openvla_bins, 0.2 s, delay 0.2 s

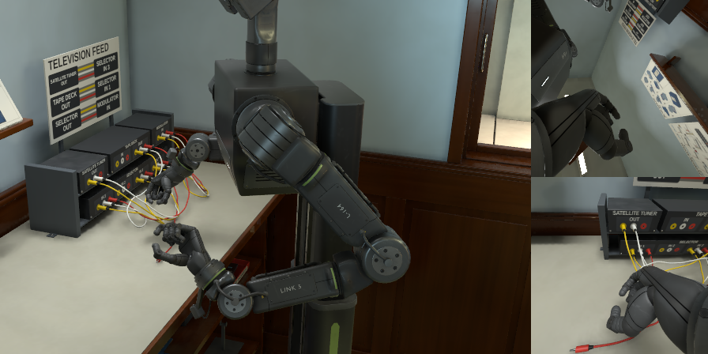R -303 78 1926, -25 95 -21, -73 -5 68, 10, tips 14 23 90, 14 56 92, 5 37 62, -8 34 56, -18 33 50. L -217 117 1357, -87 -33 -36, 1 73 -69, 11, tips 14 -23 91, 14 -56 92, 6 -37 63, -8 -34 56, -18 -33 50. Base. Camera 892, 3 -93 -36

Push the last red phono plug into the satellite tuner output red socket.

135 146 124 135 99 131 32 128 128 128 128 128 128 128 128 128 128 128 128 128 128 128 128 128 128 128 128 128 33 128 128 128 128 128 128 128 128 128 128 128 128 128 128 128 128 128 128
